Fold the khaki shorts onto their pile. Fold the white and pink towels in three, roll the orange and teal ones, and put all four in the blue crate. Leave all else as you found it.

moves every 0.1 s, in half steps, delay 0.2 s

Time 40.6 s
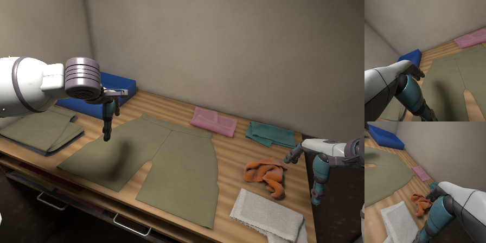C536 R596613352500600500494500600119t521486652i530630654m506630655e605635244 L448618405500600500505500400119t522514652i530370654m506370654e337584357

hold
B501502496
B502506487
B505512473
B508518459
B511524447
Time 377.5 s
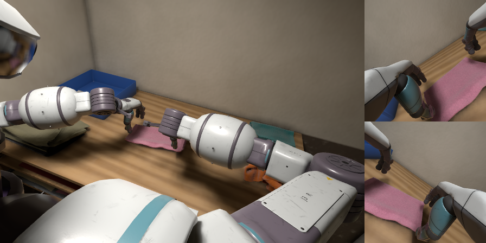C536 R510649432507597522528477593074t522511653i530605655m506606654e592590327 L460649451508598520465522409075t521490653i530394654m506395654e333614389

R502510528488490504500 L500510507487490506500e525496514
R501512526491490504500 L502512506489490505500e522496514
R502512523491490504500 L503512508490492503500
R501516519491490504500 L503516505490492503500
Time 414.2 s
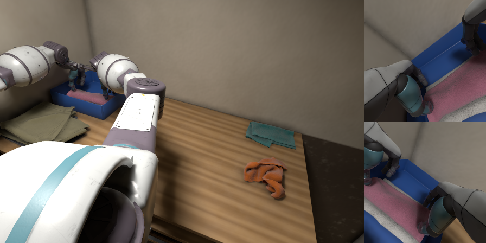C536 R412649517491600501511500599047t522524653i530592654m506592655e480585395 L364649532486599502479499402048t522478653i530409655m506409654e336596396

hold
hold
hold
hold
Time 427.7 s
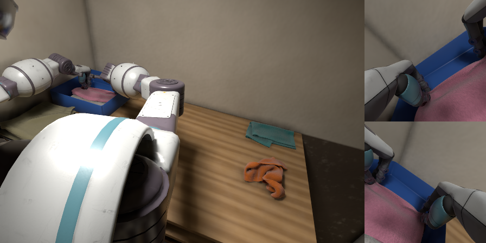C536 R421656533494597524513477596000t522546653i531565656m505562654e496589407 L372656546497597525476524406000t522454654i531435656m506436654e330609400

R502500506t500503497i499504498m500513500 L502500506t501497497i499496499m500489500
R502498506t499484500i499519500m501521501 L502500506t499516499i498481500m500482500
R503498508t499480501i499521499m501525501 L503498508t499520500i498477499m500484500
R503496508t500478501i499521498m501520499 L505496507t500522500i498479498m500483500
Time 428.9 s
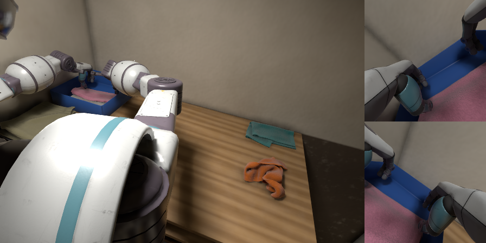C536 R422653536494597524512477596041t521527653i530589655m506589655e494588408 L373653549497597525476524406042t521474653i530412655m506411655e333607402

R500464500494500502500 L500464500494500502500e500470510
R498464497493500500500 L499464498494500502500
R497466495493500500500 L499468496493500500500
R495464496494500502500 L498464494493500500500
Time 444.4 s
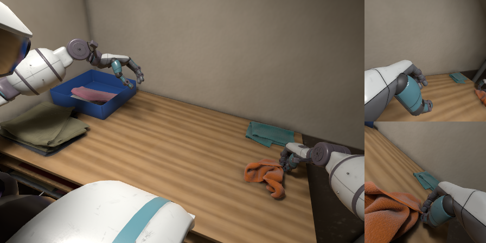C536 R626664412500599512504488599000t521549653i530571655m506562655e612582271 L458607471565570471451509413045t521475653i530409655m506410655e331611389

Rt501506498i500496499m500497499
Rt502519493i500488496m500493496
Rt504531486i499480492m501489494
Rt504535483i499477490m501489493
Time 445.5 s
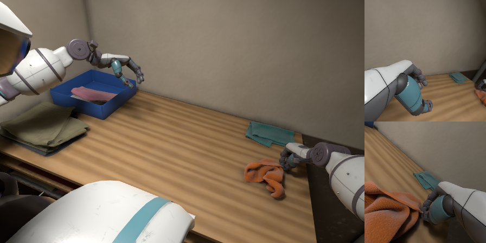C536 R626664412500599513504487599000t521554653i530571654m506557653e612582271 L458607471565570471451509413045t521475653i530409655m506410655e331611389

R497482500497502502500
R496468501498502504500
R494458502
R492454503500502503500
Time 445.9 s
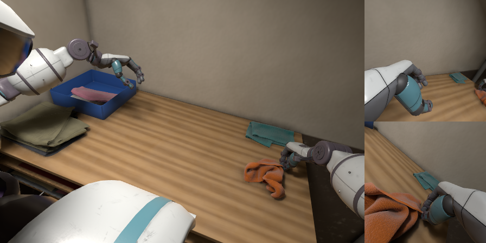C536 R626662411499599511505489599000t521554653i530570654m506557653e612582271 L459607471565570471451509413045t521475653i530409655m506410655e331611389

R491450504500502503500
R486442508500502503500e503476498
R480436509500504503500
R473430514501504502500
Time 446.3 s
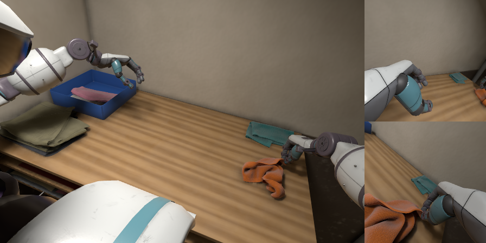C536 R624652412497599511506489599000t521554653i530570654m506557653e612579270 L459607471565570471451509413045t521475653i530409655m506410655e331611389

R469428515501504502500
R464424518501504502500
R462422519501506502500
R461422521502506503500e501476509
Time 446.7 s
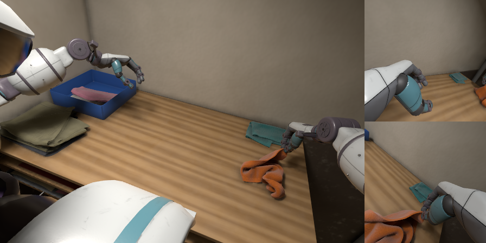C536 R620640414496599512509489599000t521554653i530570654m506557653e613574269 L459607471565570471451509413045t521475653i530409655m506410655e331611389

R459422522502504503500e501474512
R458424520501504502500t505532484
R456426521503504500500
R459432522503504500500
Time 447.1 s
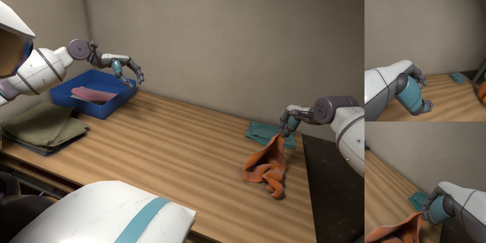C536 R611622418495599514513487598000t521554653i530570654m506557653e613570271 L459608471565570471451509413045t521475653i530409655m506410655e331611390

R460436523501504502500
R457438526500504500500
R455436530502504499500e496476532
R456438531503504500500
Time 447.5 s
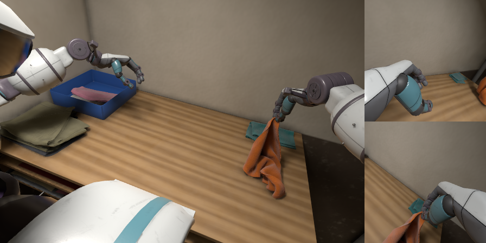C536 R602607423495599515517486598000t521554653i530570654m506557653e613567275 L459607471565570471451509413045t521475653i530409655m506410655e331611389

R454438532503504500500
R451440535503504500500
R449440536504504499500
R451444537504504499500
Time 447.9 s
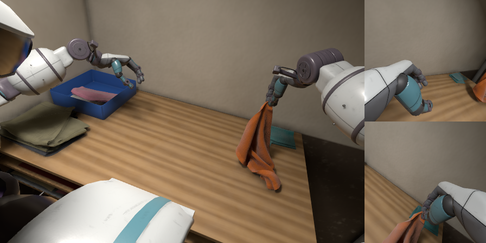C536 R593593429495598517520484597000t521554653i530570654m506557653e611562282 L459607471565570471451509413045t521475653i530409655m506410655e331611389

R451444537503504498500e487474548
R449448539502504499500e486470549
R449448539503504500500
R451452537503504500500
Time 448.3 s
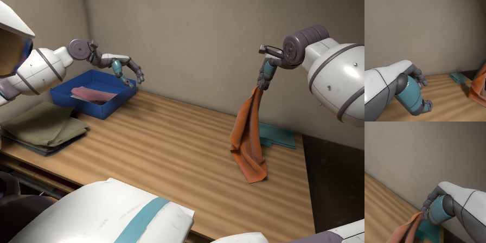C536 R582581437496598520522482596000t521554653i530570654m506557653e609558292 L459607471565570471451509413045t521475653i530409655m506410655e331611389

R452456536504504499500
R452460536504504499500
R452460536504506499500
R451462537e476474549
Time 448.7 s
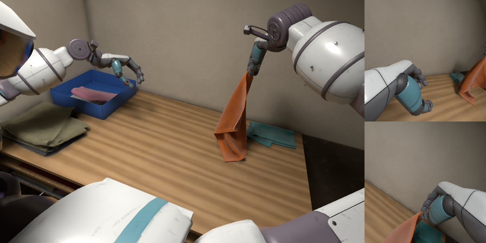C536 R573572444497598521525480595000t521554652i530570654m506557653e606553303 L459607471565570471451509413045t521475653i530409655m506410655e331611390

R452466539504504499500e477474543
R452468539504504499500
R452472536504504499500
R455474534504504499500
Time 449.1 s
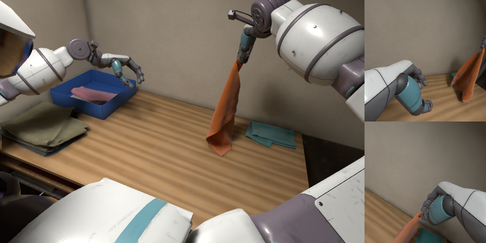C536 R561563452498597525528477593000t521554652i530570654m506557653e601548313 L459607471565570471451509413045t521475653i530409655m506410655e331611389

R462478529504504499500
R473486521503504500500
R485490513
hold
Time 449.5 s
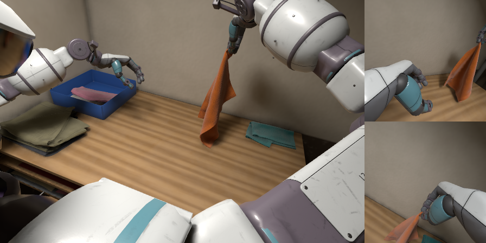C536 R552558460499596527531475592000t521554652i530570654m506557653e595546322 L459608471565570471451509413045t521475653i530409655m506410655e331611390

R498498501
hold
hold
hold
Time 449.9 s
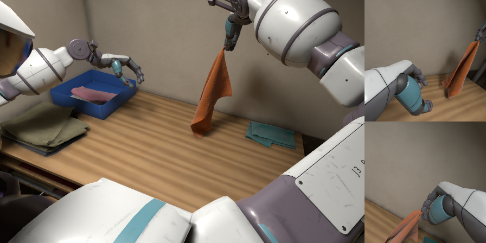C536 R550556461499596528532474591000t521554652i530570654m506557653e594545324 L459607471565570471451509413045t521475653i530409655m506410655e331611390

hold
hold
hold
hold
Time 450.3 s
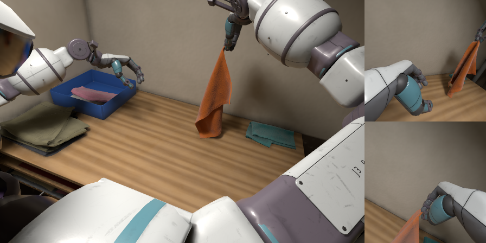C536 R550556461499596528532474591000t521554652i530570654m506557653e594545324 L459607471565570471451509413045t521475653i530409655m506410655e331611389

hold
hold
hold
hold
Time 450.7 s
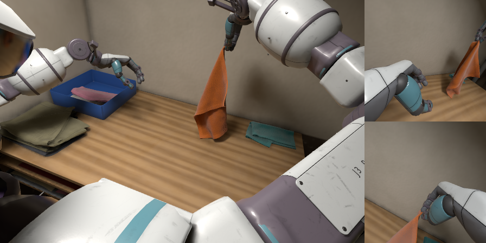C536 R550556461499596528532474591000t521554652i530570654m506557653e594545324 L459607471565570471451509413045t521475653i530409655m506410655e331611389

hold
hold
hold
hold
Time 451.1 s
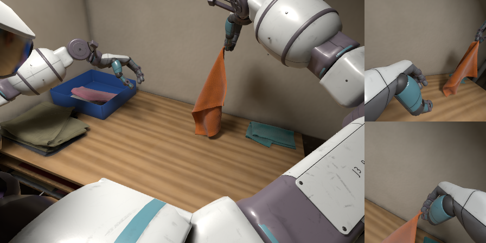C536 R550556461499596528532474591000t521554652i530570654m506557653e594545324 L459607471565570471451509413045t521475653i530409655m506410655e331611389

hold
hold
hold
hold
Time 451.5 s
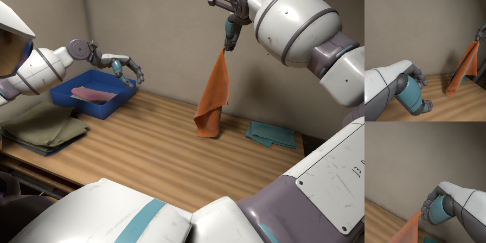C536 R550556461499596528532474591000t521554652i530570654m506557653e594545324 L459608471565570471451509413045t521475653i530409655m506410655e331611389

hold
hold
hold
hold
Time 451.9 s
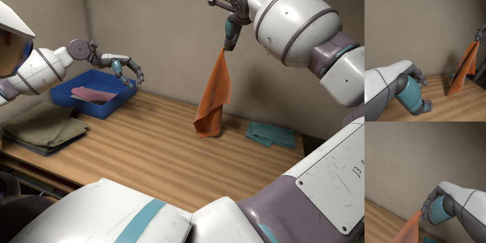C536 R550556461499596528532474591000t521554652i530570654m506557653e594545324 L459607471565570471451509413045t521475653i530409655m506410655e331611390

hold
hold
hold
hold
